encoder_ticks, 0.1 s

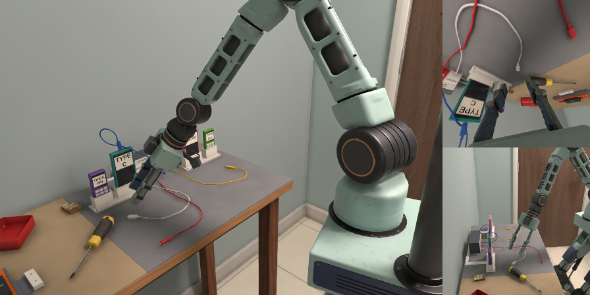R joints 28 31 34 122 -4 -3 137, 593 78 88, 56 26 -79, -63 75 -21, 50. Torso joints 325. Camera -30 670 574, 47 -78 -41, -87 -49 -4
2362,2396,2430,3432,2000,2016,3610,50,325

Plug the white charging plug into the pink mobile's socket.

2396,2437,2461,3411,2058,2044,3661,50,325
